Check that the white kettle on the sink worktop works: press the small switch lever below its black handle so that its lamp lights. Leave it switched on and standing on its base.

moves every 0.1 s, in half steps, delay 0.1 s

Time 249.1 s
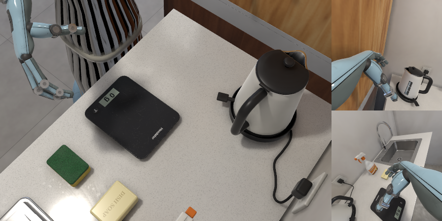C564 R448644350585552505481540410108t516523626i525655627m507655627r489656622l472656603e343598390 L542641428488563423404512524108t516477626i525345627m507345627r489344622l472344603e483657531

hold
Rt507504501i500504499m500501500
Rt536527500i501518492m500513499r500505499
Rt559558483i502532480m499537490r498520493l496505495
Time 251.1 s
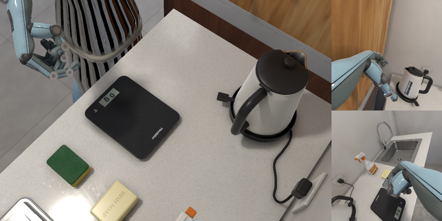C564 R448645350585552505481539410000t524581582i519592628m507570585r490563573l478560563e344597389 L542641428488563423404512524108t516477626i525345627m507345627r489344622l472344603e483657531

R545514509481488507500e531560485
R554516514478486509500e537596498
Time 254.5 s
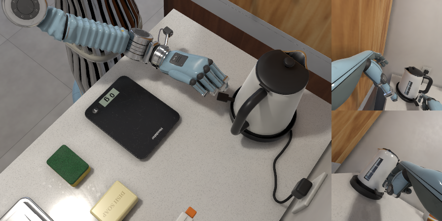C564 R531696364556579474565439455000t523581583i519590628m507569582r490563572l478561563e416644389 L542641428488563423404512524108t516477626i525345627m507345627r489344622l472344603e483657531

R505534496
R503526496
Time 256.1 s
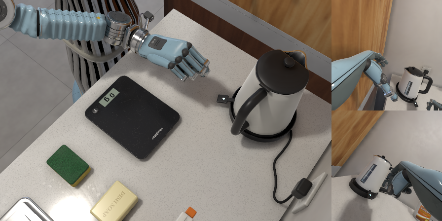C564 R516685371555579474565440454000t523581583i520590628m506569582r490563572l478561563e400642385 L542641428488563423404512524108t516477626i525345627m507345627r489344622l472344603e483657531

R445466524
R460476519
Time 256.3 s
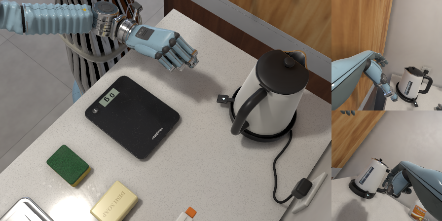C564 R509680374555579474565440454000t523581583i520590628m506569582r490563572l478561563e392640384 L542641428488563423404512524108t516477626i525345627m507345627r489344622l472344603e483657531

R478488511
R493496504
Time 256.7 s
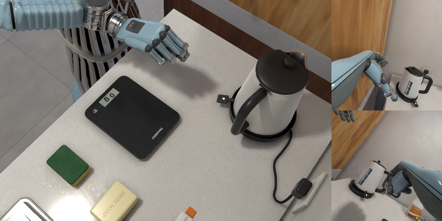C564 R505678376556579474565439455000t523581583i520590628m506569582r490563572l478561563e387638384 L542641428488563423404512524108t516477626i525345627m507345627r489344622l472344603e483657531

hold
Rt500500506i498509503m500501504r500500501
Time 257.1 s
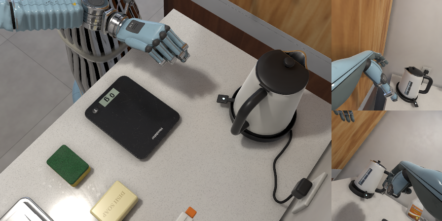C564 R505678376556579474565439455000t523581586i518595630m507570584r490563573l478560563e387638384 L542641428488563423404512524108t516477626i525345627m507345627r489344622l472344603e483657531

Rt494449536i505550497m498565540r495566552l497541554
Rt495451516i504528496m500575521r499585535l490584538
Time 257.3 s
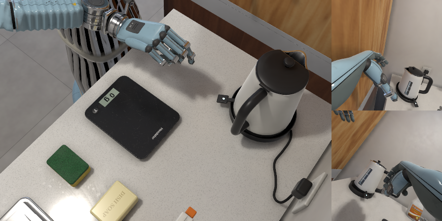C564 R505678376556579474565439455029t520564619i519628634m505591617r489573602l480561585e387638384 L542641428488563423404512524108t516477626i525345627m507345627r489344622l472344603e483657531

Ri505519495m502548503r500567508l493582510
Rt499488498m502524498l497554486
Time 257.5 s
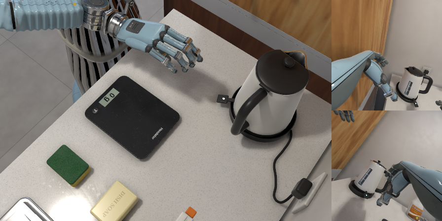C564 R505678376556579474565439455098t516529629i522646630m505642629r487635628l472620620e387638384 L542641428488563423404512524108t516477626i525345627m507345627r489344622l472344603e483657531

Rt500497499r501512496l502519488
Rl501509493
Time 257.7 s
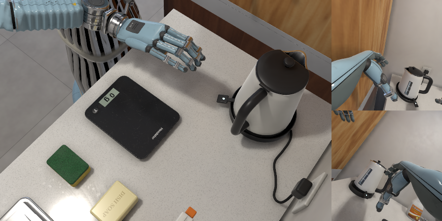C564 R505678376556579474565439455108t516524627i524654628m506654628r488653623l471650608e387638384 L542641428488563423404512524108t516477626i525345627m507345627r489344622l472344603e483657531

R500500500
hold
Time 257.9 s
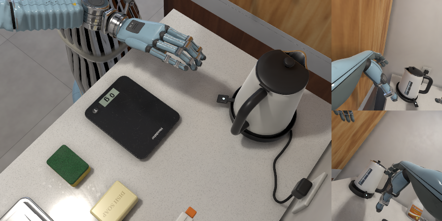C564 R505678376556579474565439455108t516523627i525655628m506655628r488656622l473653606e387638384 L542641428488563423404512524108t516477626i525345627m507345627r489344622l472344603e483657531

hold
hold
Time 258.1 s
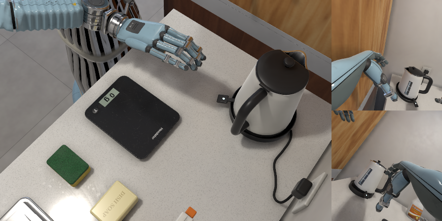C564 R505678376556579474565439455108t516523627i525655628m506655628r489656622l472655604e387638384 L542641428488563423404512524108t516477626i525345627m507345627r489344622l472344603e483657531

hold
hold
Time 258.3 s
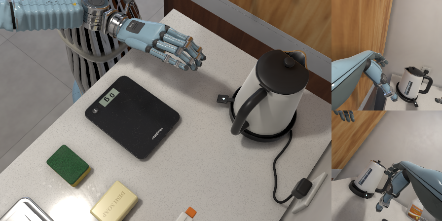C564 R505678376556579474565439455108t516523627i525655628m506655628r489656622l472655604e387638384 L542641428488563423404512524108t516477626i525345627m507345627r489344622l472344603e483657531

hold
hold
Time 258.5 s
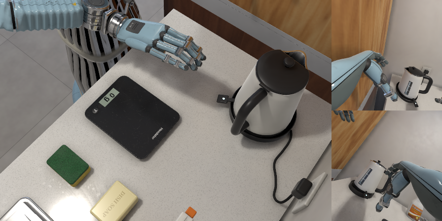C564 R505678376556579474565439455108t516523627i525655628m506655628r489656622l472655604e387638384 L542641428488563423404512524108t516477626i525345627m507345627r489344622l472344603e483657531

hold
hold
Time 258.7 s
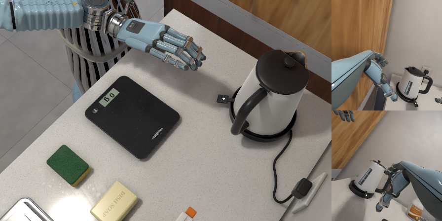C564 R505678376556579474565439455108t516523627i525655628m506655628r489656622l472655604e387638384 L542641428488563423404512524108t516477626i525345627m507345627r489344622l472344603e483657531

done
